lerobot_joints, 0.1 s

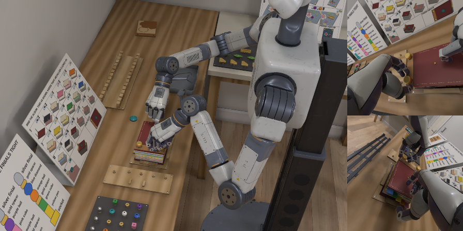R joints 37 36 -56 105 77 -58 -37, 449 -24 70, 1 17 -98, 9 98 18, 41, tips 15 8 117, 15 86 118, 6 43 74, -10 40 66, -21 39 60. L joints 8 13 -36 131 -17 -108 52, 417 125 90, 0 -1 -100, -92 -38 0, 28, tips 15 -25 124, 24 -68 125, 6 -68 125, -10 -40 66, -21 -39 60. Torso joints 735. Base. Camera 230 1342 1325, 9 -75 -66, -98 -17 6
{"right_j1.pos": 37.4, "right_j2.pos": 35.8, "right_j3.pos": -55.8, "right_j4.pos": 105.4, "right_j5.pos": 76.9, "right_j6.pos": -57.7, "right_j7.pos": -37.0, "right_grip.pos": 43, "right_thumb_x.pos": 15.2, "right_thumb_y.pos": 8.3, "right_thumb_z.pos": 117.2, "right_index_x.pos": 14.8, "right_index_y.pos": 85.9, "right_index_z.pos": 117.9, "right_middle_x.pos": 6.1, "right_middle_y.pos": 43.3, "right_middle_z.pos": 74.0, "right_ring_x.pos": -9.8, "right_ring_y.pos": 40.3, "right_ring_z.pos": 66.0, "right_little_x.pos": -21.5, "right_little_y.pos": 38.8, "right_little_z.pos": 59.6, "left_j1.pos": 7.5, "left_j2.pos": 13.4, "left_j3.pos": -36.0, "left_j4.pos": 130.7, "left_j5.pos": -16.8, "left_j6.pos": -108.5, "left_j7.pos": 52.5, "left_grip.pos": 29, "left_thumb_x.pos": 14.9, "left_thumb_y.pos": -25.1, "left_thumb_z.pos": 123.9, "left_index_x.pos": 24.0, "left_index_y.pos": -68.3, "left_index_z.pos": 125.0, "left_middle_x.pos": 5.8, "left_middle_y.pos": -68.2, "left_middle_z.pos": 124.8, "left_ring_x.pos": -10.0, "left_ring_y.pos": -40.4, "left_ring_z.pos": 66.1, "left_little_x.pos": -21.1, "left_little_y.pos": -39.1, "left_little_z.pos": 59.8, "t1.pos": 734.7, "forward.pos": 0.0, "left.pos": 0.0, "turn_left.pos": 0.0}

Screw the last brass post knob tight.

{"right_j1.pos": 37.3, "right_j2.pos": 35.9, "right_j3.pos": -55.8, "right_j4.pos": 105.5, "right_j5.pos": 76.9, "right_j6.pos": -57.6, "right_j7.pos": -37.1, "right_grip.pos": 43, "right_thumb_x.pos": 14.9, "right_thumb_y.pos": 8.6, "right_thumb_z.pos": 117.5, "right_index_x.pos": 14.9, "right_index_y.pos": 85.8, "right_index_z.pos": 118.0, "right_middle_x.pos": 6.1, "right_middle_y.pos": 43.3, "right_middle_z.pos": 74.1, "right_ring_x.pos": -9.9, "right_ring_y.pos": 40.3, "right_ring_z.pos": 65.8, "right_little_x.pos": -21.3, "right_little_y.pos": 38.8, "right_little_z.pos": 59.7, "left_j1.pos": 6.3, "left_j2.pos": 1.7, "left_j3.pos": -34.7, "left_j4.pos": 125.2, "left_j5.pos": -35.0, "left_j6.pos": -115.5, "left_j7.pos": 57.9, "left_grip.pos": 28, "left_thumb_x.pos": 14.9, "left_thumb_y.pos": -27.1, "left_thumb_z.pos": 123.9, "left_index_x.pos": 24.0, "left_index_y.pos": -66.3, "left_index_z.pos": 125.0, "left_middle_x.pos": 5.8, "left_middle_y.pos": -66.2, "left_middle_z.pos": 124.8, "left_ring_x.pos": -10.0, "left_ring_y.pos": -40.4, "left_ring_z.pos": 65.9, "left_little_x.pos": -20.9, "left_little_y.pos": -38.8, "left_little_z.pos": 59.4, "t1.pos": 735.2, "forward.pos": 0.0, "left.pos": 0.1, "turn_left.pos": 0.0}
